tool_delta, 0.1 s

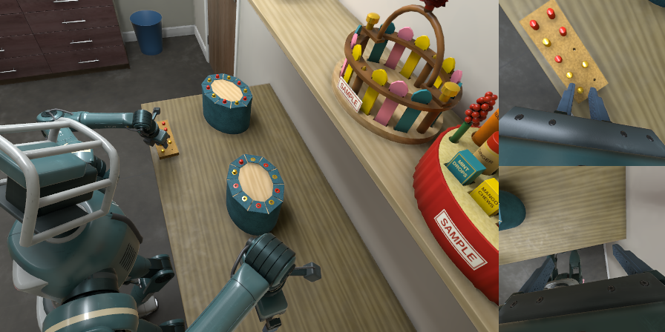R 66 667 182, 0 100 0, 33 0 -94, 110. L -292 1014 884, 14 94 31, 91 1 -42, 26. Base. Camera 1080, 6 79 61, 100 -7 0

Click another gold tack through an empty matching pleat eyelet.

L495500513500500500500 B500500500
